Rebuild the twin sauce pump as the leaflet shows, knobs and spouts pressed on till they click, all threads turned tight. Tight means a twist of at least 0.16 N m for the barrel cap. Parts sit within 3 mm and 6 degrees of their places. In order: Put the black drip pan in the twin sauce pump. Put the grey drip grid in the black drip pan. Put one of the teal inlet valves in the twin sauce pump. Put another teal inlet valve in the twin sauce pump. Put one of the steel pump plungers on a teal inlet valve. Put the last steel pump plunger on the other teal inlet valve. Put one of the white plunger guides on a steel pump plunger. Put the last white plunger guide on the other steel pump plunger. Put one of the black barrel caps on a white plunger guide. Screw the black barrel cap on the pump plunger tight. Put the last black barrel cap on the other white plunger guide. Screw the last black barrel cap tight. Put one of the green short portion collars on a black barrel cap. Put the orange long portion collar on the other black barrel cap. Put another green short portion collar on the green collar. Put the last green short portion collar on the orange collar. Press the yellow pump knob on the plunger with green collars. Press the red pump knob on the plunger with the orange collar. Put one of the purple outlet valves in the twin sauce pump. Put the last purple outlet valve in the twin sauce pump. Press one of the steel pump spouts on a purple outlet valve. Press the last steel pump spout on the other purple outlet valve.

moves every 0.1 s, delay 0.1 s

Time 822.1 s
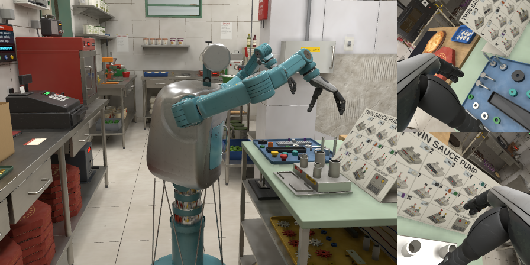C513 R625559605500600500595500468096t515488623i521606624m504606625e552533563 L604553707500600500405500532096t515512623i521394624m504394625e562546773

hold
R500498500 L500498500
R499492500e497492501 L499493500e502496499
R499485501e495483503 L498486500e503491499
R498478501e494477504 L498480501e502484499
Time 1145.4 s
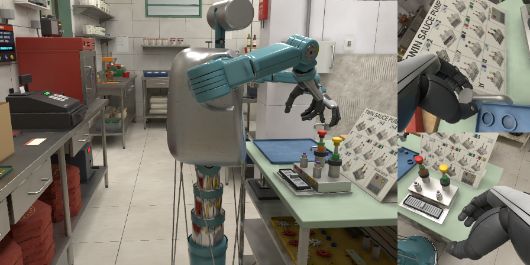C513 R576548529464583543593533514040t515519625i521574625m504574625e507520475 L647583658500600501431500572021t515470624i524435626m506434625e576532720

L480480453500498500500
L480481453
L480482453499499501500e516490481
L480483453
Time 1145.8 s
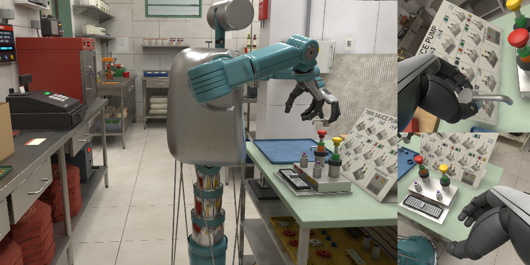C513 R576548529464583543593533514040t515519625i521574625m504574625e507520475 L638574638500600501429500571021t515470624i524435626m506434625e582528714

L480484453500499500500
L480486452500498500500
L479488451
L479492451499499500500
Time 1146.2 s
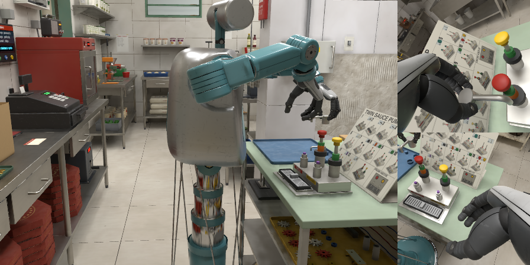C513 R576548529464583543593533514040t515519625i521574625m504574625e507520475 L630568618500600501428500569021t515470624i524435626m506434625e589525701

L479495451499499500500e515494461
L479500451500499500500
L479506452500499500500
L480515454500499500500
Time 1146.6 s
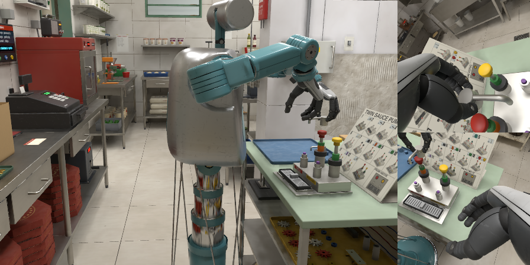C513 R576548529464583543593533514040t515519625i521574625m504574625e507520475 L621567597500600500427500568021t515470624i524435626m506434625e595524684

L483525458500499500500
L486535467499499500500
L490542477e498522478
L494541487
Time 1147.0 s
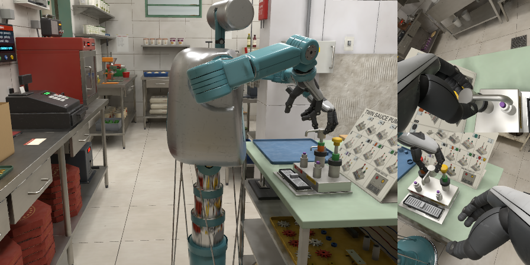C513 R576548529464583543593533514040t515519625i521574625m504574625e507520475 L614579580499600500425499567021t515470624i524435626m506434625e595532670

L497535494
L498526498
L500516500
L500508500
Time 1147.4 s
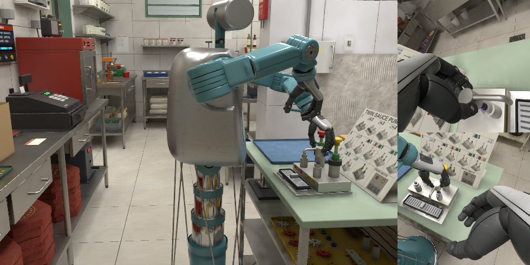C513 R576548529464583543593533514040t515519625i521574625m504574625e507520475 L613593578500600500426500567021t515470624i524435626m506434625e594539668

hold
hold
hold
L500500501
L499502503498502502500
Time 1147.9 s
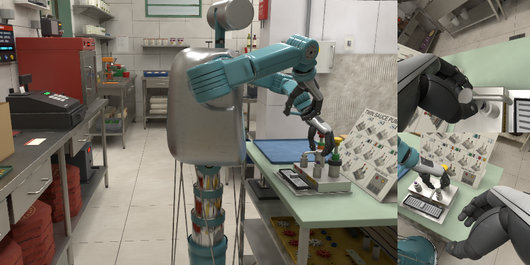C513 R576548529464583543593533514040t515519625i521574625m504574625e507520475 L613594578500600500426500567021t515470624i524435626m506434625e594539668

L499504503497503502500
L500504501
L500505500
L500505500
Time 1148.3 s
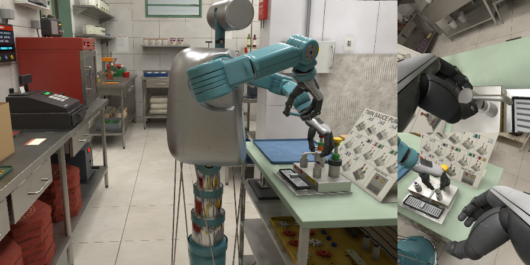C513 R576548529464583543593533514040t515519625i521574625m504574625e507520475 L612596578498600497427500569021t515470624i524435626m506434625e594541670

L500505500
L500505500t502472489
L500505500
L500505500
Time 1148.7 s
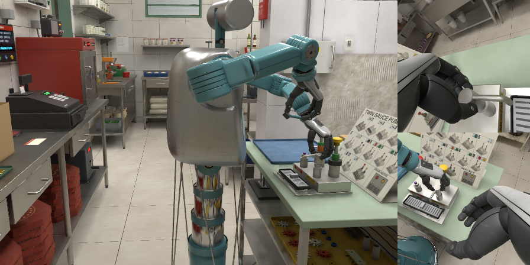C513 R576548529464583543593533514040t515519625i521574625m504574625e507520475 L612598578498600497427501569021t514470624i524435625m506434625e593542670

L500505500
L500505500
L500499500
hold
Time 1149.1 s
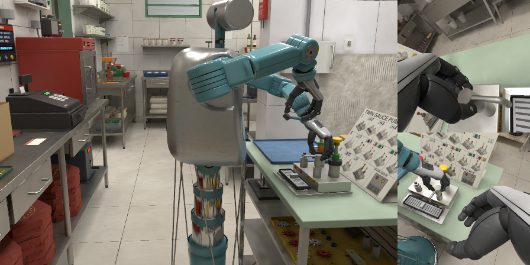C513 R576548529464583543593533514040t515519625i521574625m504574625e507520475 L612598578498600497427501569021t513470624i524435625m506433625e593543670

hold
hold
hold
hold
L500497500
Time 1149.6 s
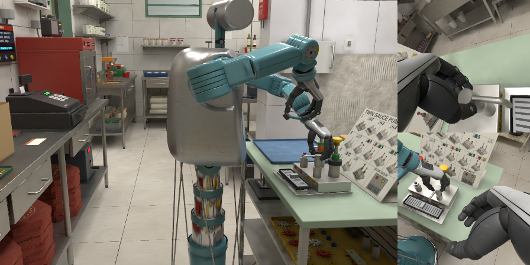C513 R576548529464583543593533514040t515519625i521574625m504574625e507520475 L612598578498600497427500569021t513470624i524435625m506433625e593543670

L500495500t505472489i497516494
L500496500
hold
hold
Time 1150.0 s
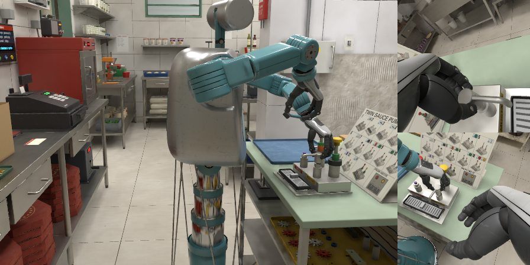C513 R576548529464583543593533514040t515519625i521574625m504574625e507520475 L612597578498600497427501569021t514470624i524435625m506434625e593542670

hold
L499501500501498499500
L498503500501496499500
L498504499501496499500
L500505500
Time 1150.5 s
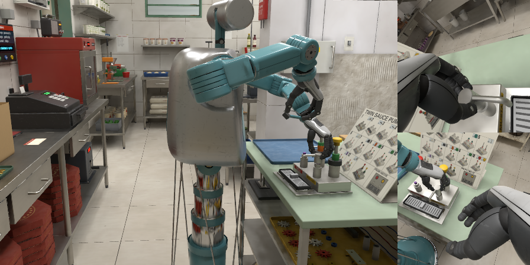C513 R576548529464583543593533514040t515519625i521574625m504574625e507520475 L612598578499600498425501566021t514470624i524435625m506434625e593543669

L500505500
L500505500
L500503500
hold
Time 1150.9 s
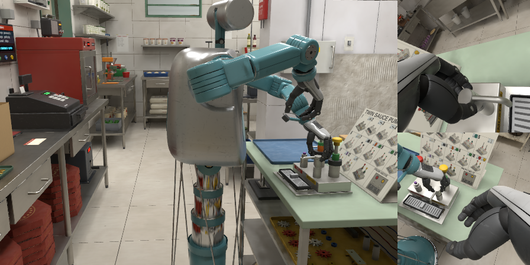C513 R576548529464583543593533514040t515519625i521574625m504574625e507520475 L612600578500600499424501565021t514470624i524435625m506434625e593544668

hold
L500501500
L500502500
L500504500
L500505500499501500500
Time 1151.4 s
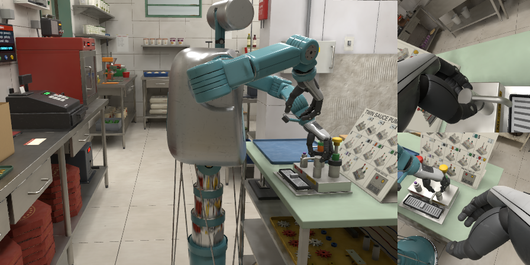C513 R576548529464583543593533514040t515519625i521574625m504574625e507520475 L612600578500600499424501565021t514470624i524435625m506434625e592545668

L500505500t506472489
L500505500500500500500
L500507500
L500509500
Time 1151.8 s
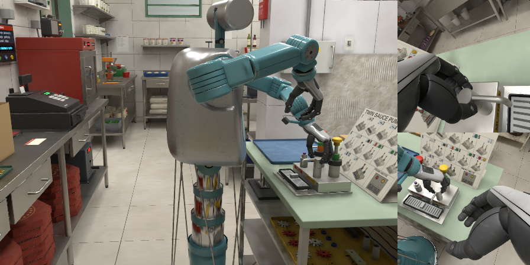C513 R576548529464583543593533514040t515519625i521574625m504574625e507520475 L612602578500600498425501566021t514470624i523435625m506434625e592545669

L500510501
L500512501
L499513501
L500499500
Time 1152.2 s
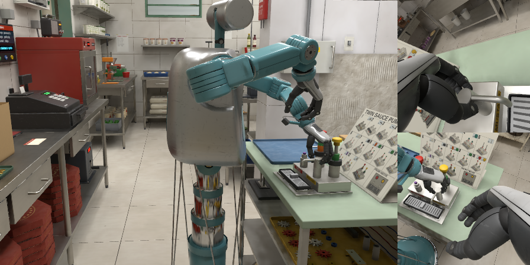C513 R576548529464583543593533514040t515519625i521574625m504574625e507520475 L612603578500600497425502566021t516471624i523436625m506435624e592546669

Lt502470489i498514496
L500499500500500500500
hold
hold
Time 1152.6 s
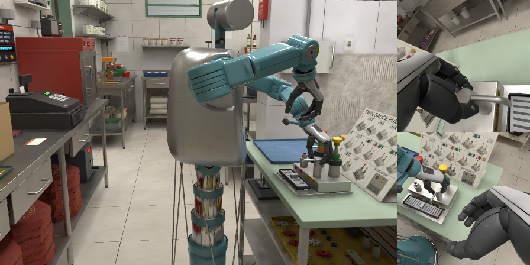C513 R576548529464583543593533514040t515519625i521574625m504574625e507520475 L612603578500600498425501566021t516471624i523435625m506435625e592546669

hold
L499499500t501483495i499509498m500507498
Lt500498500i500501500m500501500
Lt500501500i500499500m500499500
Lt500501500i500498500m500499500
Lt500501499i499498499m500498499
Lt500502500i499498500m500498500
Lt500508500i500493500m500492500
Lt499507500m500492500
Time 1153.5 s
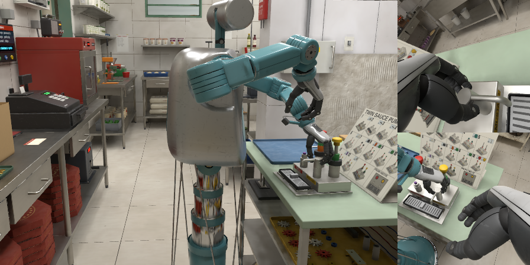C513 R576548529464583543593533514040t515519625i521574625m504574625e507520475 L612602578500600498425501566028t516474625i523432625m506431625e592546669

Lt499504500i500496500m500495500
Lm500501500
hold
hold
L500490501
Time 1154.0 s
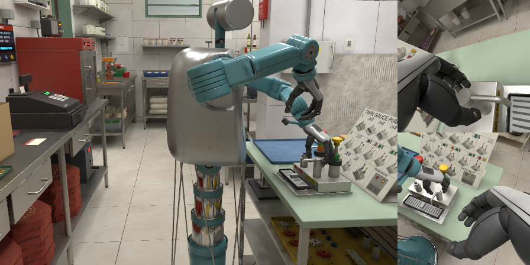C513 R576548529464583543593533514040t515519625i521574625m504574625e507520475 L612602578500600498425501566039t515480625i523426626m506426625e592546669

L500478501t500501500i500499500m500499500
L501464500
L501454501e507473501
L503450507e507469507
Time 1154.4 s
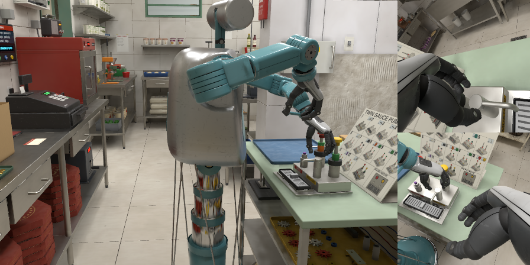C513 R576548529464583543593533514040t515519625i521574625m504574625e507520475 L612588578500600498425502566040t515481625i523425626m506425625e594539670

L506453516
L510463529
L515474540
L518486546501500501500
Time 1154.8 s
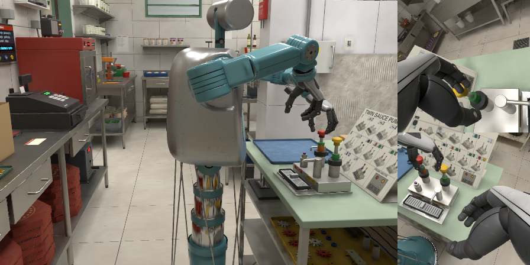C513 R576548529464583543593533514040t515519625i521574625m504574625e507520475 L616572590500600498425502566040t515481625i523425626m506425625e595530681

L519494549
L519501550e487497545
L519505549
L519508549
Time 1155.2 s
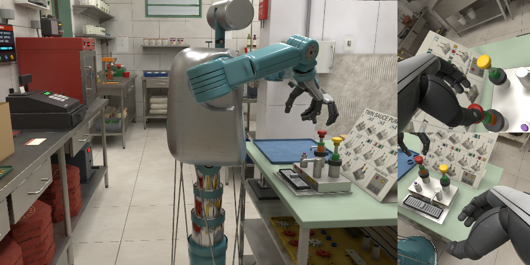C513 R576548529464583543593533514040t515519625i521574625m504574625e507519475 L625571611499600498425501566040t515481625i523425626m506425625e590528699

L519511549
L519513549501499500500
L518514548
L518515548e481501526
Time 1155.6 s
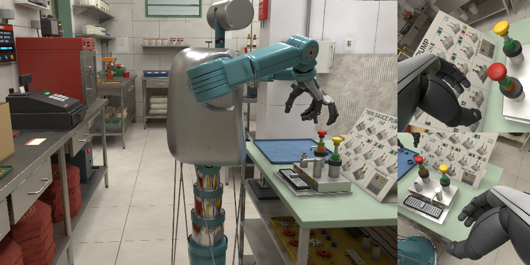C513 R576548529464583543593533514040t515519625i521574625m504574625e507519475 L633577632499600499424500565040t515481625i523425626m506425625e581531713

L518516548
L519517548
L519517547
L519517547
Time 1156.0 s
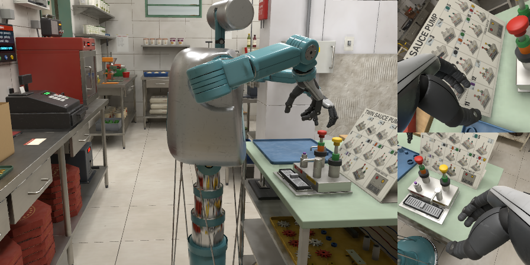C513 R576548529464583543593533514040t515519625i521574625m504574625e507520475 L641585655499600499424500565040t515481625i523425626m506425625e574532722

L518518547
L518519547501500499500
L518520546
L517521546
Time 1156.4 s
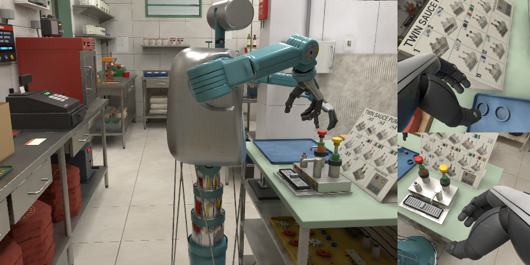C513 R576548529464583543593533514040t515519625i521574625m504574625e507520475 L648592672500600499424500565040t515481625i523425626m506425625e570535725

L517522546e500506499
L517524545
L517525542
L514528536501499500500
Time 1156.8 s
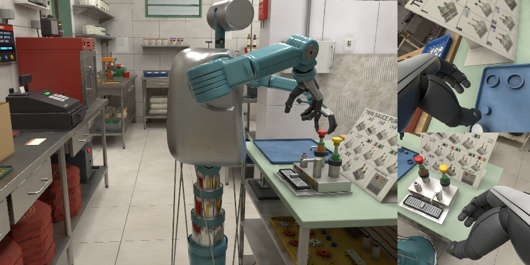C513 R576548529464583543593533514040t515519625i521574625m504574625e507520475 L655602692500600499424500565040t515481625i523425626m506425625e571540723

L511528529
L507523518
L503516508
L501508502
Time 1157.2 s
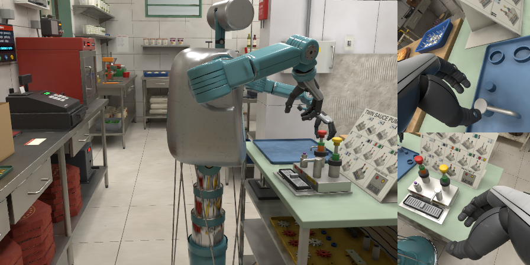C513 R576548529464583543593533514040t515519625i521574625m504574625e507520475 L659612700500600500424500565040t515481625i523425626m506425625e574545718

hold
L500500501
hold
L500501500500501500500
L501505500500503500500
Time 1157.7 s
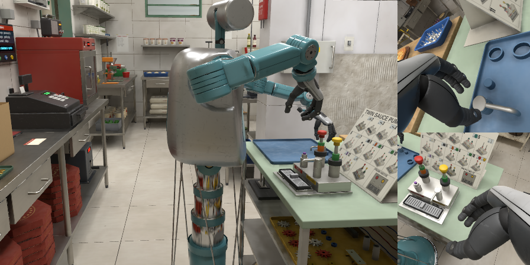C513 R576548529464583543593533514040t515519625i521574625m504574625e507520475 L659612700500600500424500565040t515481625i523425626m506425625e574545718

L501510499500506500500
L501512499500508500500
L501513499500509500500
L500515499
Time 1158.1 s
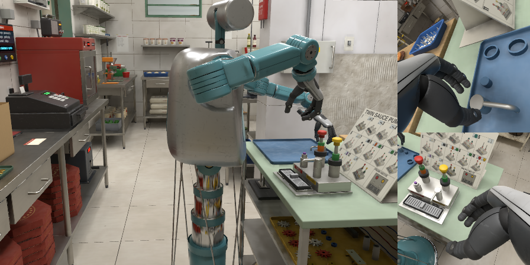C513 R576548529464583543593533514040t515519625i521574625m504574625e507520475 L659616700500600500430500571040t515481625i523425626m506425625e578548711

L500516499500502500500
L500513501
L500509500
hold
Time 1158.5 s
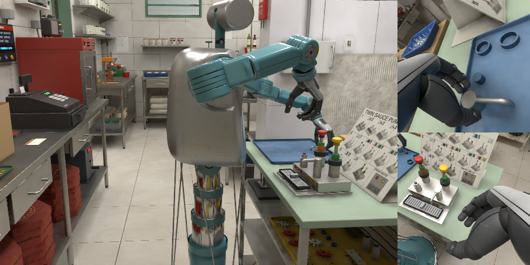C513 R576548529464583543593533514040t515519625i521574625m504574625e507520475 L659622700500600500433500574040t515481625i523425626m506425625e580550705

hold
hold
Lt500494500i500505500m500505500
hold
Lt500494500i500505500m500505500
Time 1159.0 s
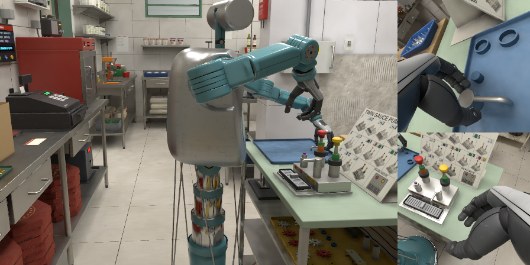C513 R576548529464583543593533514040t515519625i521574625m504574625e507520475 L659623700500600500433500574035t515478625i523428626m506428625e581550705

Lt500495500i500506500m500505500
Lt500495500i500506500m500504500
Lt500495500i500506500m500505500
Lt500494498i500503499m500502499
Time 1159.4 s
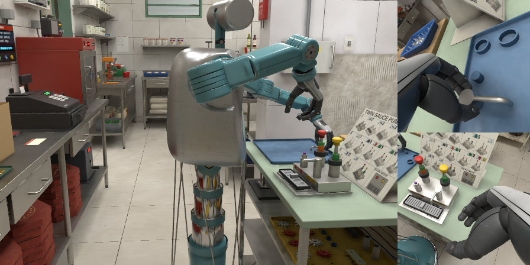C513 R576548529464583543593533514040t515519625i521574625m504574625e507520475 L659623700500600500433500574025t515473625i524434626m506433625e581550705

Lt501483494i499508497m500507497
Lt503472490i498513496m500511495
Lt503471489i498514495m500513495
L500500500t503471489i498515495
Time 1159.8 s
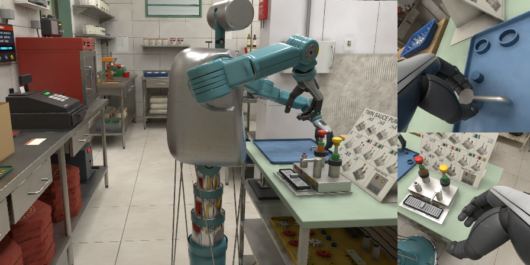C513 R576548529464583543593533514040t515519625i521574625m504574625e507520475 L659623700500600500433500574022t515471624i524435625m506434625e580550705

Lm499514495
hold
hold
L501490500
L500478499
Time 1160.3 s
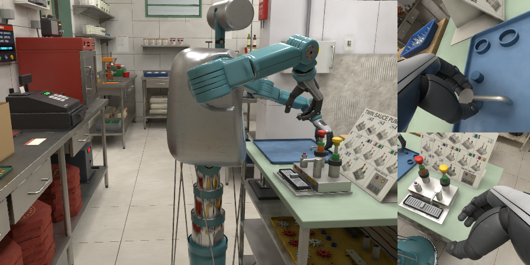C513 R576548529464583543593533514040t515519625i521574625m504574625e507520475 L659623700500600500433500574021t515471624i524435625m505434625e580550707

L497467493
L491462484e482480534
L485461474
L481464466500499500500
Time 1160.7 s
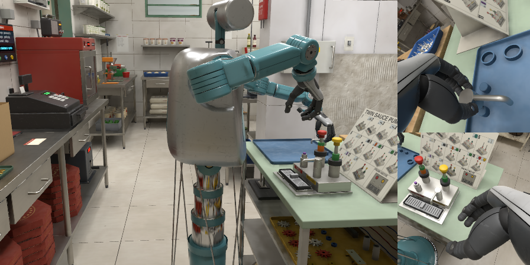C513 R576548529464583543593533514040t515519625i521574625m504574625e507520475 L657608695500600500432500574021t515471624i524435625m505434625e573542720

L479467462
L478469460
L477470458
L477471458499499501500
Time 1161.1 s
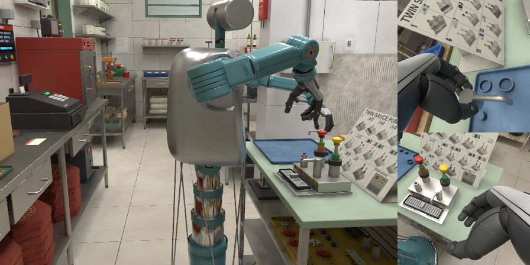C513 R576548529464583543593533514040t515519625i521574625m504574625e507520475 L648595679501600501432500573021t515471624i524435625m505434625e568536727

L477473458e500486503
L477474457
L476475457500499500500
L476475456
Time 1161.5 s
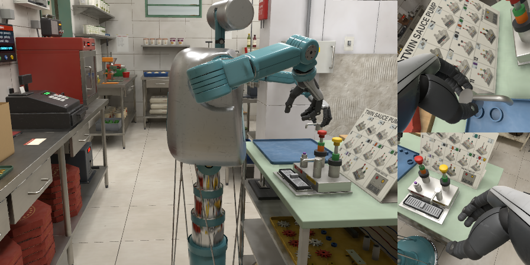C513 R576548529464583543593533514040t515519625i521574625m504574625e507520475 L638583661500600501431500572021t515471624i524435625m505434625e569531727

L476476456499499501500
L476478456499499501500
L476480455
L476482454500499500500e521492478
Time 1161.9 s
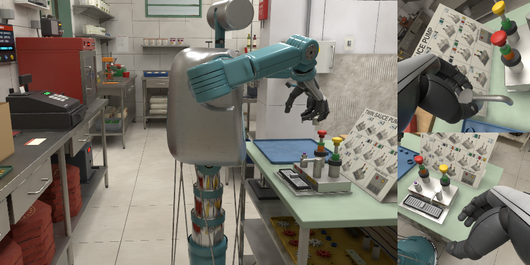C513 R576548529464583543593533514040t515519625i521574625m504574625e507520475 L627573642500600500430500571021t515471624i524435625m505434625e575528721

L475488453e522491476
L474494453
L474504454499499501500
L476515456
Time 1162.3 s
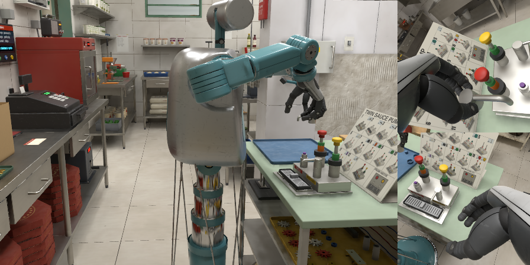C513 R576548529464583543593533514040t515519625i521574625m504574625e507520475 L617569622500600500429500570021t515471624i524435625m505434625e585527709

L481530464
L486540474
L492542486500499500500
L496538494
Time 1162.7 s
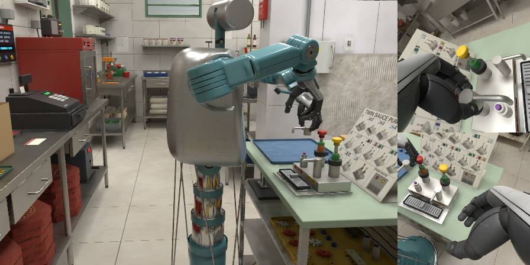C513 R576548529464583543593533514040t515519625i521574625m504574625e507520475 L609585608499600500428499569021t515471624i524435625m505434625e589537699

L498528498e497514498
L499518499
L500508500
L500503500
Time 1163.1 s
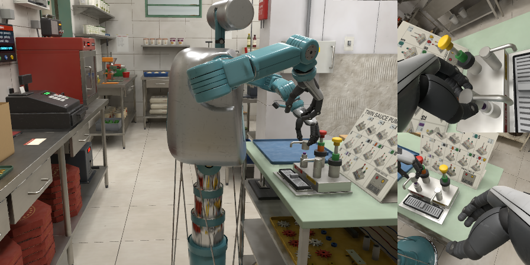C513 R576548529464583543593533514040t515519625i521574625m504574625e507519475 L608593607500600500428500569021t515471624i524435625m505434625e588541698

hold
hold
hold
L499501501499500499500
L498503502498500498500
